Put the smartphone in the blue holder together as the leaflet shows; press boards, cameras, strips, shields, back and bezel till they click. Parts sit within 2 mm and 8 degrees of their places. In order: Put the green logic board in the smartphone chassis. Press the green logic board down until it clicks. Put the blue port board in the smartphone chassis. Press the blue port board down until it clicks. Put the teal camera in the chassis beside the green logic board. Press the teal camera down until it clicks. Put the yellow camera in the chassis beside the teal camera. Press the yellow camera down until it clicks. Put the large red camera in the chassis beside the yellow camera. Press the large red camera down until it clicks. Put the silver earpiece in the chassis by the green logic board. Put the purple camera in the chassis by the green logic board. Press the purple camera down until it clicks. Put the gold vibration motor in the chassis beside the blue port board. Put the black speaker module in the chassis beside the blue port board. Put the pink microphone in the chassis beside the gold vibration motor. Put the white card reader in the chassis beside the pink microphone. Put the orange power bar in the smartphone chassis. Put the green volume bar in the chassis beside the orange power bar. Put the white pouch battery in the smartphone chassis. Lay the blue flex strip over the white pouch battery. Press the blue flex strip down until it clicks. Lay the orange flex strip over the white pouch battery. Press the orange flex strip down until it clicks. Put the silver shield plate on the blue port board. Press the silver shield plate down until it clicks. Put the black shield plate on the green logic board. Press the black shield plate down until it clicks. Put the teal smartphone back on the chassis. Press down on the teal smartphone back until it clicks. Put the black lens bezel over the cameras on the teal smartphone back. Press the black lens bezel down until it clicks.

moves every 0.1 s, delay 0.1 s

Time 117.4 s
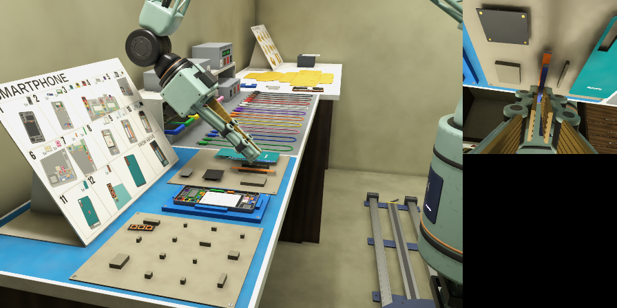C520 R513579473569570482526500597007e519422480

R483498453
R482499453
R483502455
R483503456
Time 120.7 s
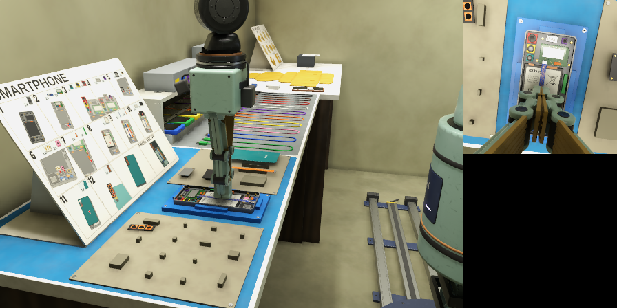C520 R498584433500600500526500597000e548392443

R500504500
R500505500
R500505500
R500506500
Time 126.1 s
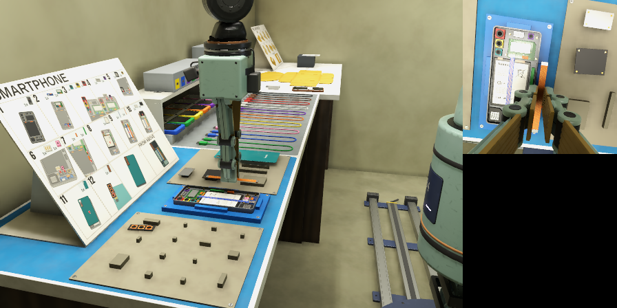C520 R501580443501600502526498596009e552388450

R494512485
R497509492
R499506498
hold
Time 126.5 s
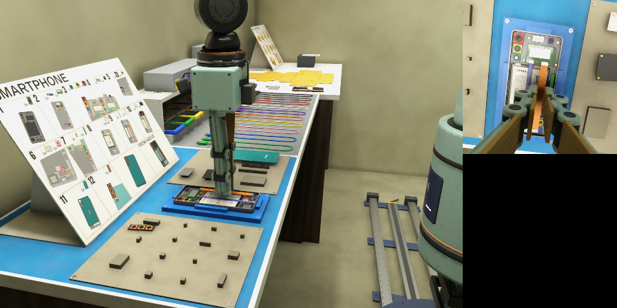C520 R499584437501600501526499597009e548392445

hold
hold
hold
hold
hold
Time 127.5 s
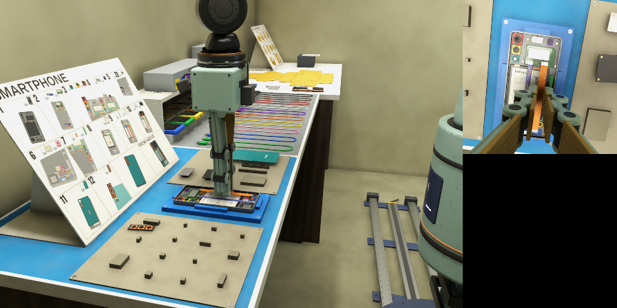C520 R499584438500600500526500597009e548392446

R501500499
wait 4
R500500500500500500503
hold
R500499500
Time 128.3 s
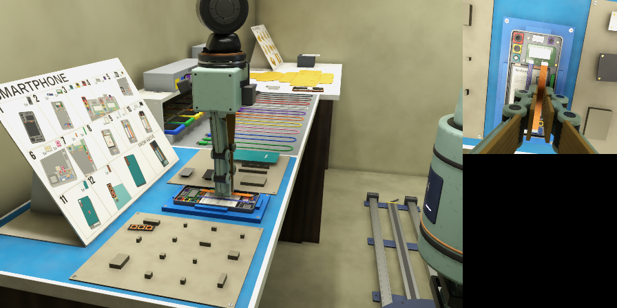C520 R499584438500600500526500597009e548392446

R500498500
R501498500500500500488
R503499499
hold
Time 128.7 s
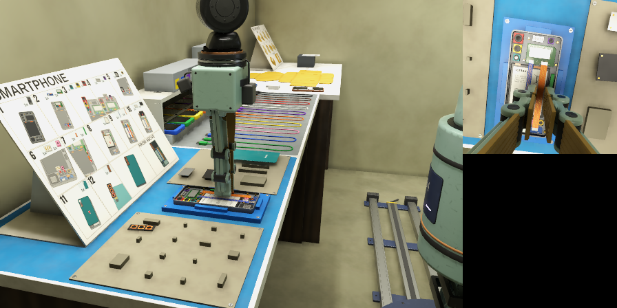C520 R499583438500600500526500597012e548392446

R502500499
R500501500
R500502500
R500504500
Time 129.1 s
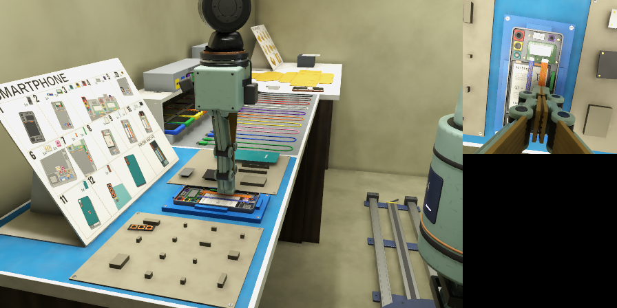C520 R500583437500600500526500597000e549392446

R500504500
R500504500
R500505500
R500506500
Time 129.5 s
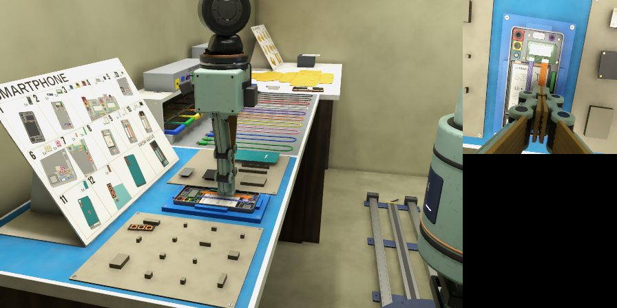C520 R500585437500600500526500597000e548393446

R500507500
R500508500
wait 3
R500502500
R499496502
R494490509
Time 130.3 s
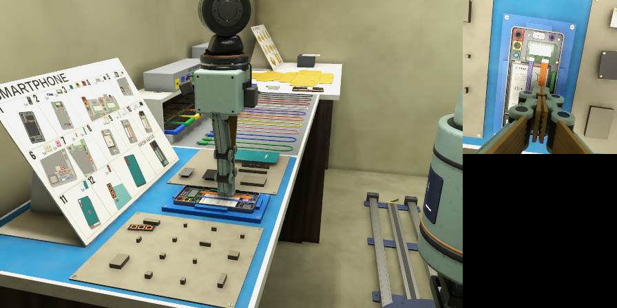C520 R500585437500600500526500597000e548393446

R487485518500500500540
R479487529500500500540
R474492536500500500540
R470496541500500500540
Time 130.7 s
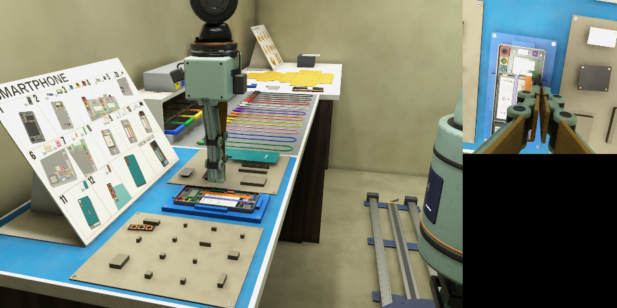C520 R494580446500600500526500597008e549391451

R470500542501500500538
R472503540
R475506536
R479508530
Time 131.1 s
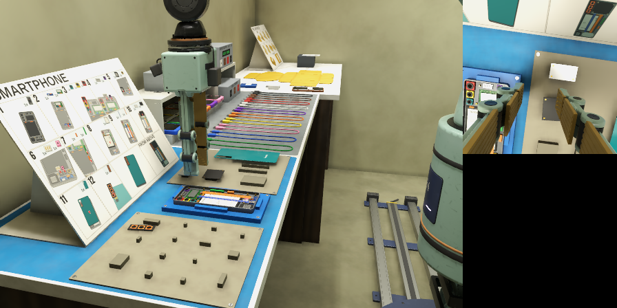C520 R482580463501600499526501597053e544394463

R483511523
R489511515
R495510508
R498506503
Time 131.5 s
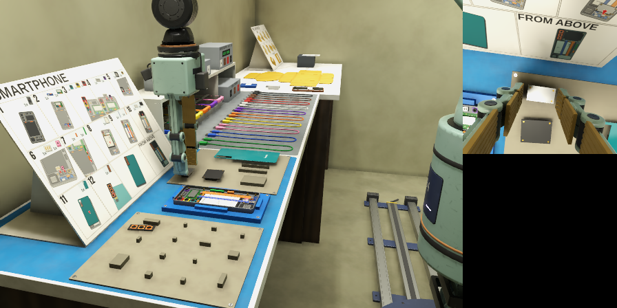C520 R475584472501600499526500596053e538399469

hold
hold
hold
R500501499
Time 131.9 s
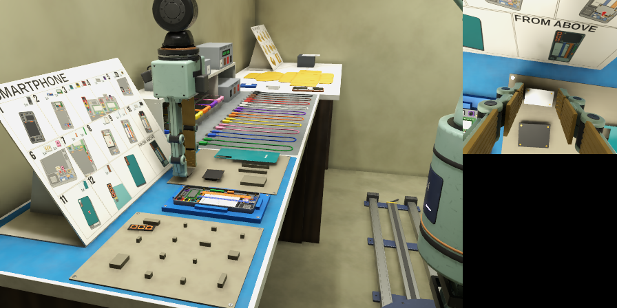C520 R475585472500600500526500597053e537400469

R500502499
R500503500
R500503500
hold
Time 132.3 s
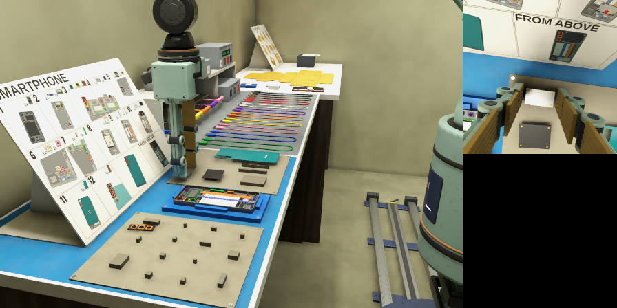C520 R475586472500600500526500597053e537401469

hold
R501500500500500500489
hold
R500500500
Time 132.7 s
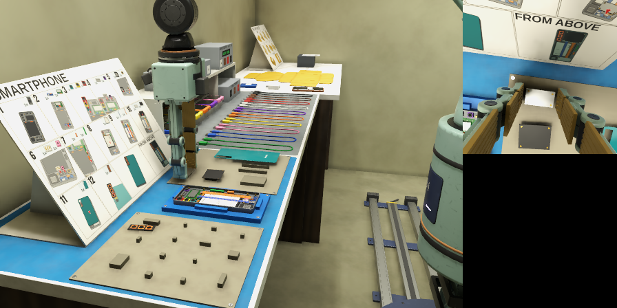C520 R475586472500600500526500597053e537401469

hold
hold
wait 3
R500498500
R501495500
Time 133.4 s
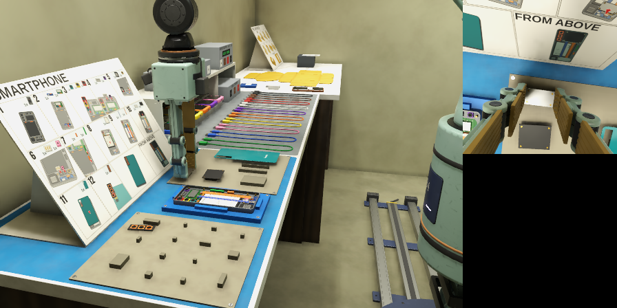C520 R475586472500600500526500597044e537401469

R504490496
R509486490
R517486481
R524488474
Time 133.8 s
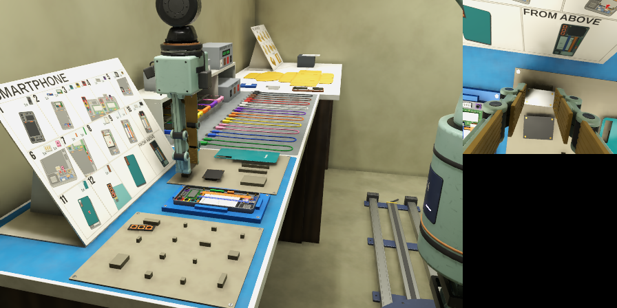C520 R478581469500600500526500597044e540398468

R530492468
R533493465
R534496463499500499500
R535498463
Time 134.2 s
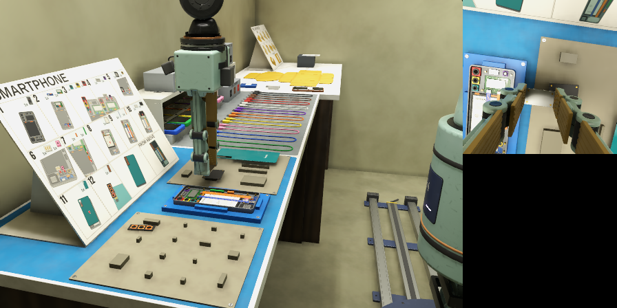C520 R490578456499600501526499597044e548391459

R534501464
R532502465
R528505469
R525506474
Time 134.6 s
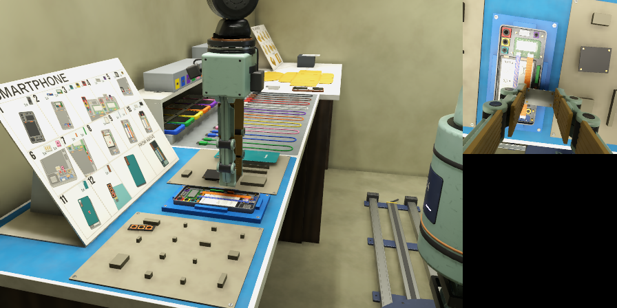C520 R504578441499600501526499596044e554387449

R519508481
R513509486
R506509493
R501507498
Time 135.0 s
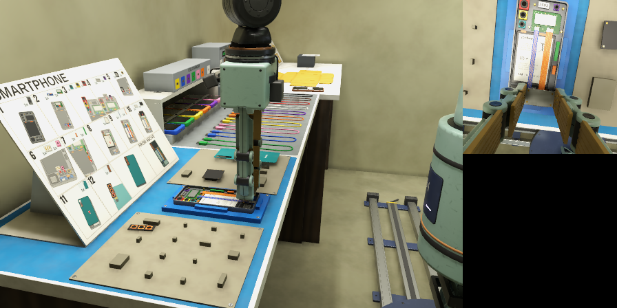C520 R511582433499600501526499596044e555387443

R500503500
hold
hold
hold
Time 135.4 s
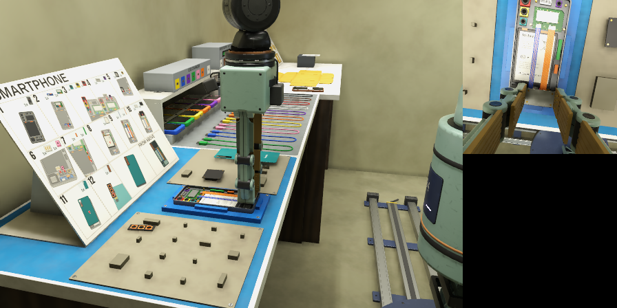C520 R512583433500600500526500596044e554388442

hold
R500500500500500500503
hold
hold
R500499500
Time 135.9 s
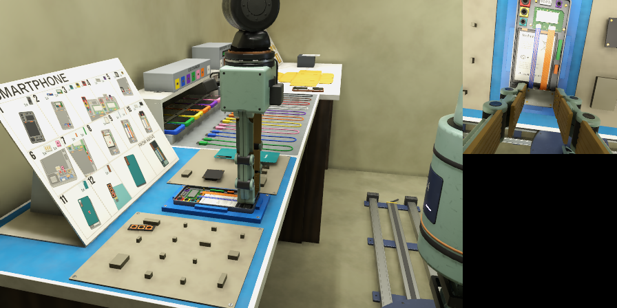C520 R512583433500600500526500596046e553388442

R500498500500500500460
R500498500500500500460
R499499500500500500460
hold
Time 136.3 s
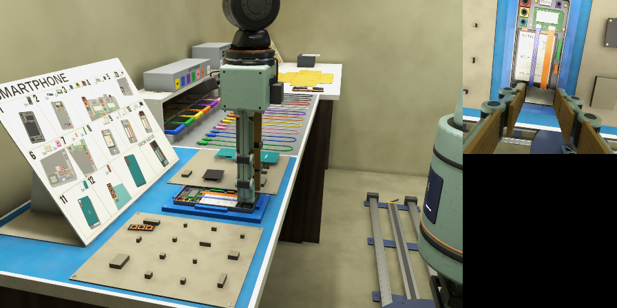C520 R512582433500600500526500596047e554388443

R499501500500500500464
R500503500
R500505500
R500506500
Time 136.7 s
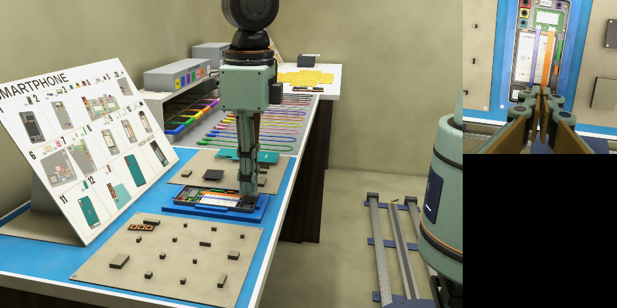C520 R511583433500600500526500596000e553388442

R500506500
R500505500
R500508500
R500510500
R500512500
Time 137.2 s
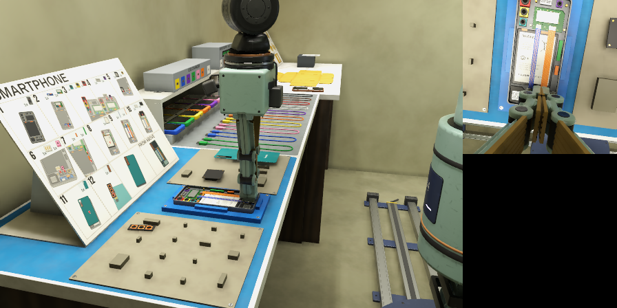C520 R511584433500600500526500596000e552389442

R500514500
R500515500
hold
hold
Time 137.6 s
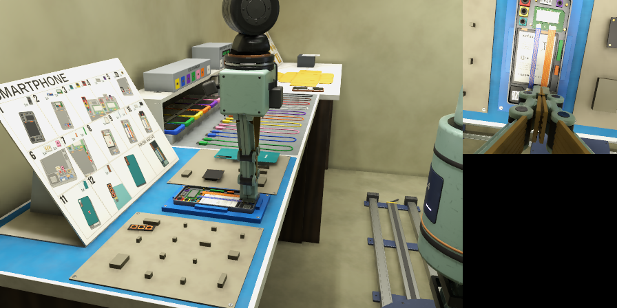C520 R511584433500600500526500596000e552390442

hold
R500506500
R499497502
R494490511500499500500
R488484521500499500540
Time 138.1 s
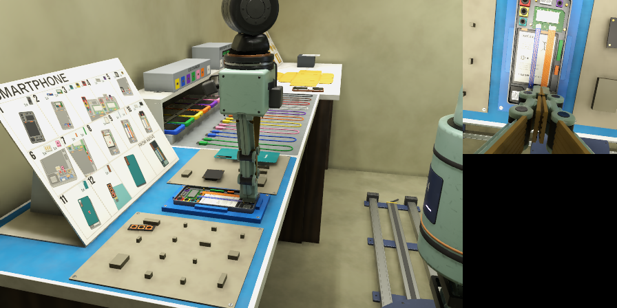C520 R511584433500600500526500596000e553389442

R481487532500498500540
R478492538500498500540
R475498542500498500540
R477501541501498500540
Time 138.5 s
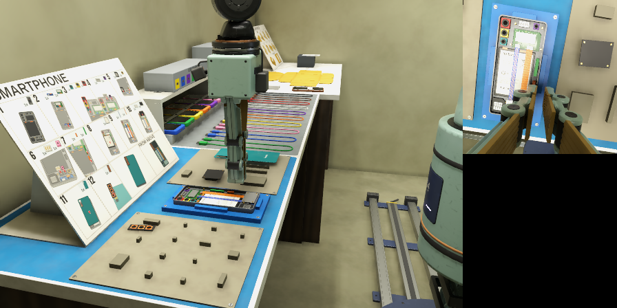C520 R504579445500600499524501597019e553387452

R478504538501497501527
R481507534
R484509528502498501500
R487511521
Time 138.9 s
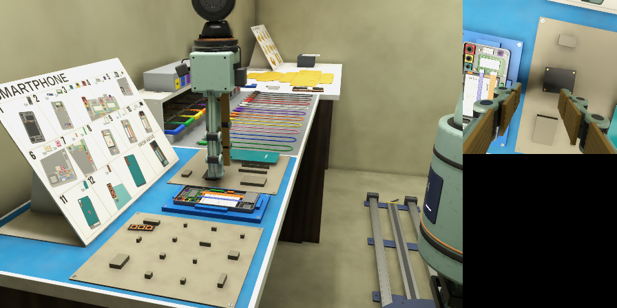C520 R495580461501600498521502598060e549391463

R492511513
R496510507
hold
R500502500
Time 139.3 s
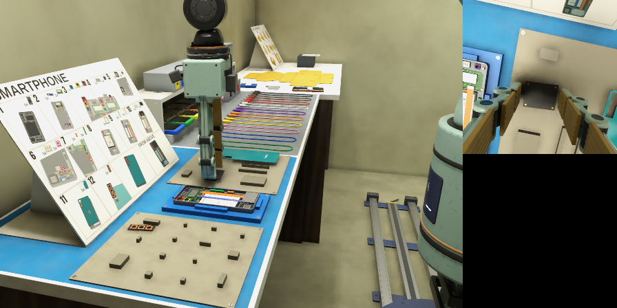C520 R491584468501600499519501598060e544394467

hold
hold
hold
R500500500
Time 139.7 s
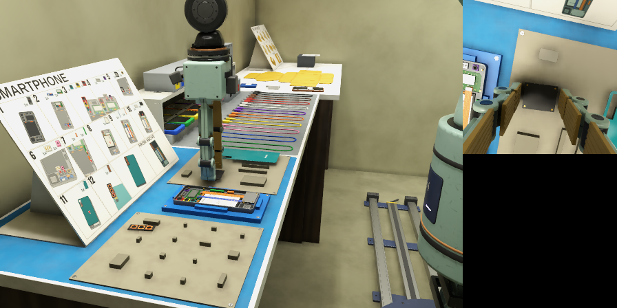C520 R491585468500600500519500598060e544395466

hold
R500501500
R500502500
R500503500
R500503500
hold
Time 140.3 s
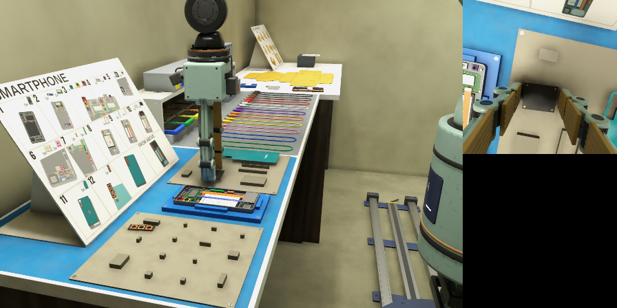C520 R491585468500600500519500598060e543395466

hold
R500500500500500500488
hold
hold
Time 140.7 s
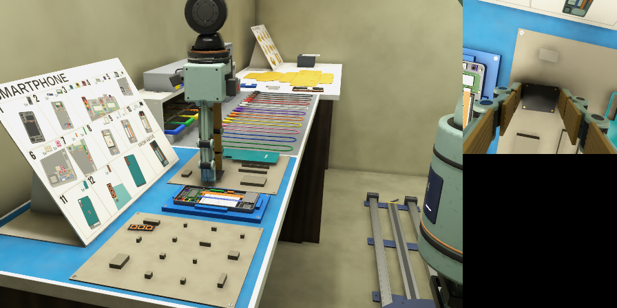C520 R491586468500600500519500598057e543395466

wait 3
R500498500
R500495500
R498489496
R496485490
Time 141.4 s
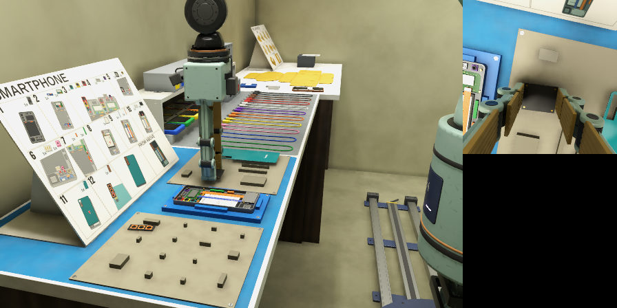C520 R491585468500600500519500598051e544395466

R493484479500501500500
R489486470500503500500
R486492462500503500500
R485497460500503500500
